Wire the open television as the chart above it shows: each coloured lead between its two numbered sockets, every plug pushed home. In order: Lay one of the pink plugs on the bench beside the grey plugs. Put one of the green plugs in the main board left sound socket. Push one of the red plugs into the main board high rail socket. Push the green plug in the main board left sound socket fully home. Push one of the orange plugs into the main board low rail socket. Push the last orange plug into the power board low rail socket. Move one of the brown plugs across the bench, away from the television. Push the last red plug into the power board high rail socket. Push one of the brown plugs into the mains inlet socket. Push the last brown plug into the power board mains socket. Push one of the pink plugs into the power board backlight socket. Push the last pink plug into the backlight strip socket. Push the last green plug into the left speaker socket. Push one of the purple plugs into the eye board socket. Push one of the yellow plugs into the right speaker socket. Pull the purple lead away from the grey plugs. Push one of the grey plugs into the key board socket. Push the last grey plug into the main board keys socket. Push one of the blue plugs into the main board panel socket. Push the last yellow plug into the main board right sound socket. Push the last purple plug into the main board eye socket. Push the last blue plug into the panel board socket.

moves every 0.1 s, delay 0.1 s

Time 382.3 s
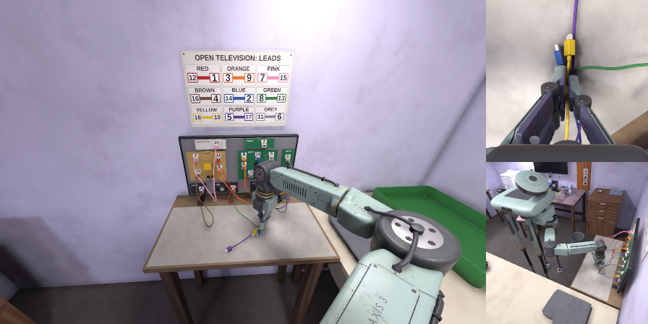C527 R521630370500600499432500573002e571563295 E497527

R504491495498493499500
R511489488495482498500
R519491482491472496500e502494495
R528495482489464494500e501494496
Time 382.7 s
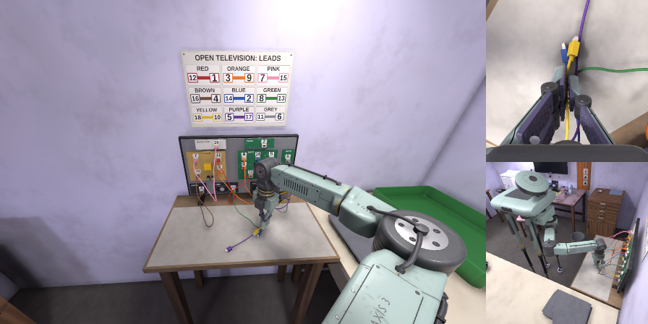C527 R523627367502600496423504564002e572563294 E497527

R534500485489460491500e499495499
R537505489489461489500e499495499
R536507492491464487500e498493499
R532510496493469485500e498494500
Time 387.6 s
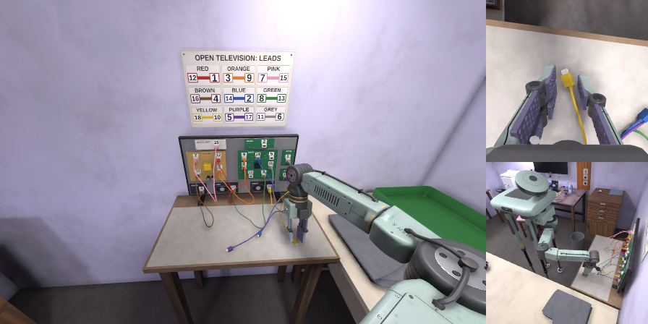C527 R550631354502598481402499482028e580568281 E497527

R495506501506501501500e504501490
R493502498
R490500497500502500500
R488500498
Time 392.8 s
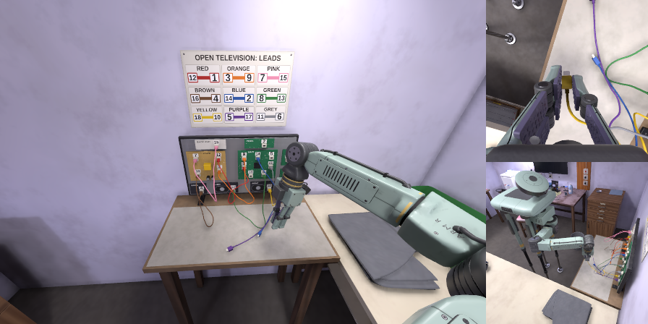C527 R528605350477597492470500595013e579554273 E497527

R487490515500541510500
R487490515501543510500
R487489514502542509500
R486489514504543509500e504496480
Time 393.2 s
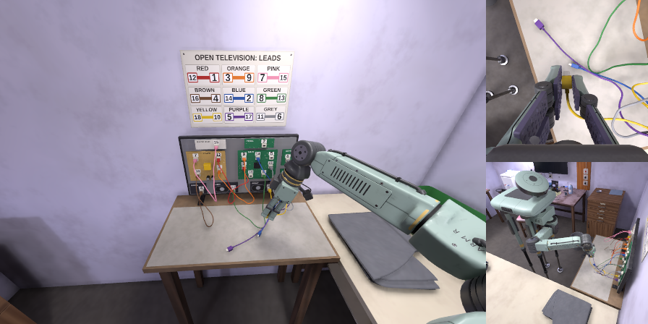C527 R523601356464593511530500595013e581556269 E497527

R486490517506542509500e503496483
R487492521507542508500e501497491
R488495529507542507500e499502506
R488498537508542506500e496503521
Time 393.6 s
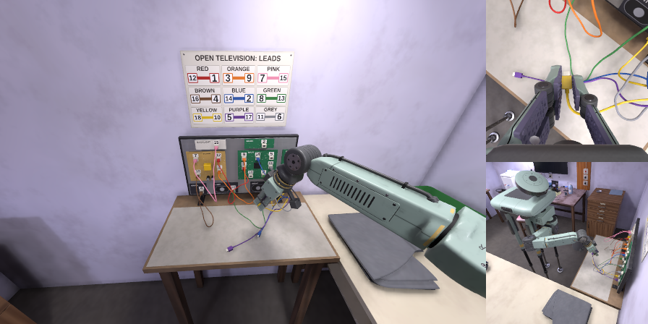C527 R517597365470587540580500561013e582554263 E497527

R489499543508538505500e491501533
R490499545508533503500e487502541
R492500546507524501500e485508544
R494501545506516500500e483505540
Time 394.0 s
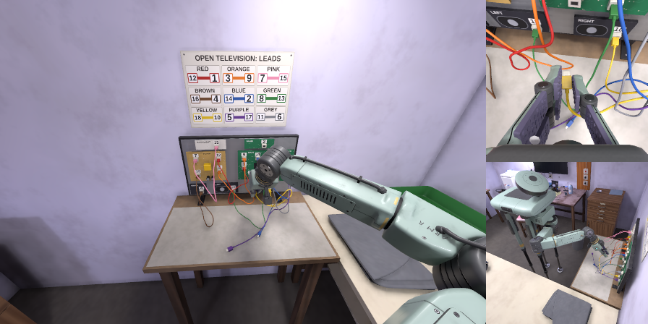C527 R512597383490580559599503513013e579555276 E497527

R497501539504509500500e484501531
R498499533e486500524
R499500524501501499500
R499501515
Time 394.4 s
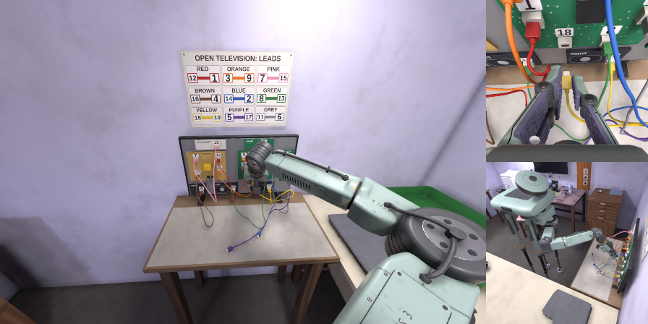C527 R511597398497577563600503502013e572556290 E497527

R500500506
R500499502
hold
hold
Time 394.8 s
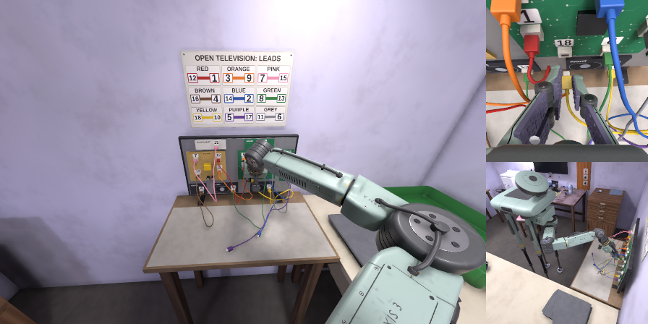C527 R511597401497577564600502502013e571557293 E497527

hold
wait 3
R499500502
R499499505
R499499506500499501500
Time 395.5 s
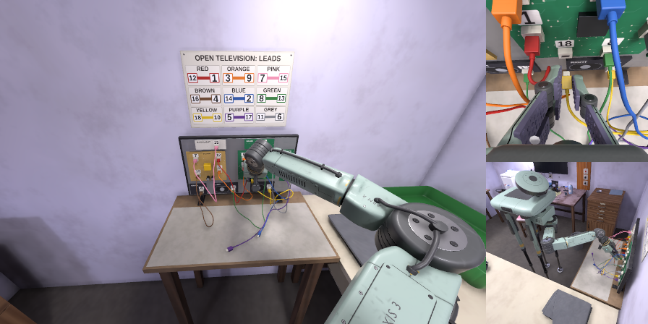C527 R511597401497577564600502502013e570557293 E497527

R499500506
R499500506
R499500506
R500500505
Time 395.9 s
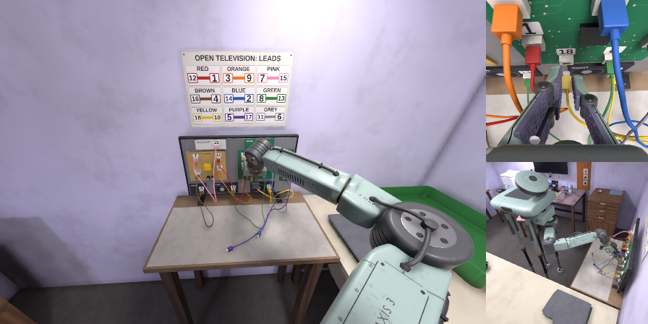C527 R510597404496577564600503503013e569558295 E497527

R500500505
R500500506
R500500506
R500500505
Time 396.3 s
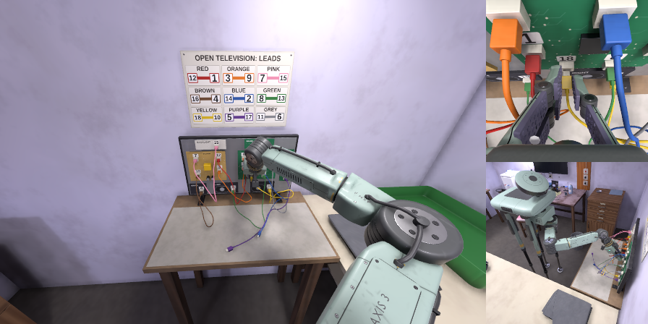C527 R510596406496577564600503503013e568558297 E497527

R500500504
R499500504502500500500
R499501505503500500500
R499501505505500501500
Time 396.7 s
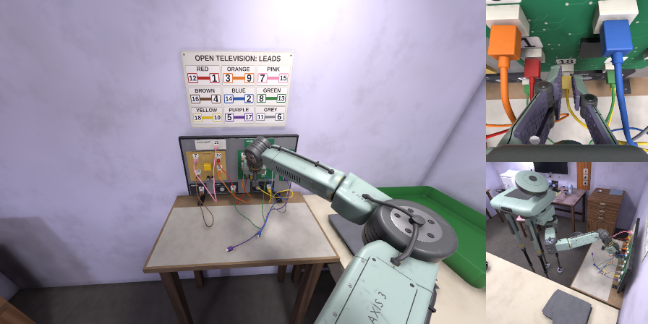C527 R510597407496577564600503503013e568559298 E497527

R499501506506500501500e503502497
R499501506506500501500e502500497
R499501507e500501500
R499501508
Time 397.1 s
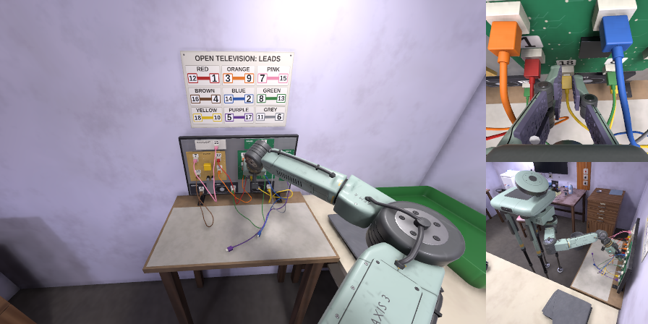C527 R510597408496573568600503503013e569559296 E497527

R500501508
R499501508
R499501509502500500500
R499502510
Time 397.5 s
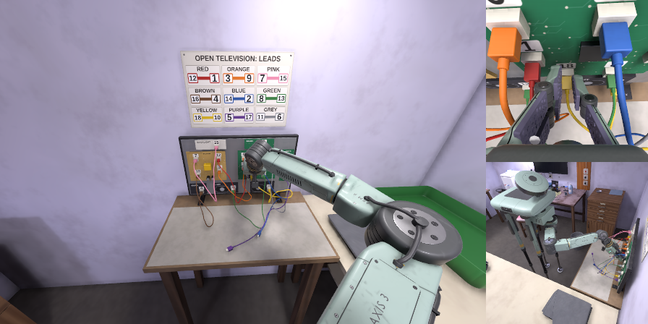C527 R510596409496573568600503503013e569559297 E497527

R499502511
R500502501501500500500
hold
hold
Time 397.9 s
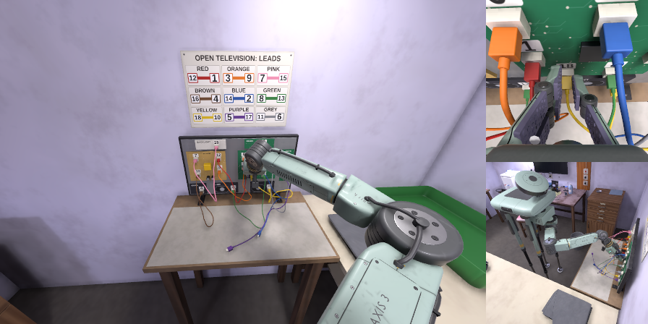C527 R510596408496573568600503503013e569559296 E497527

hold
hold
hold
R499502501501500501510
R499502501501500501507
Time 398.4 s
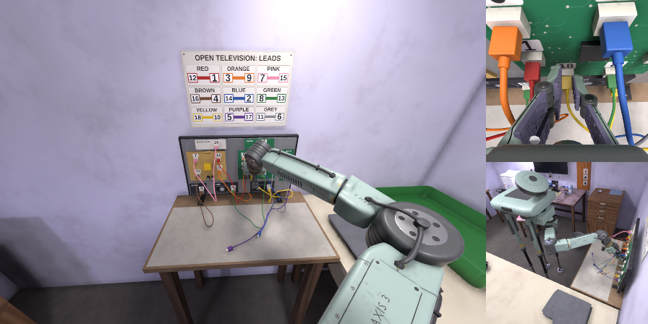C527 R510596409496573568600503503013e569559296 E497527

R500501499
hold
R500500499
R500500499500500500480
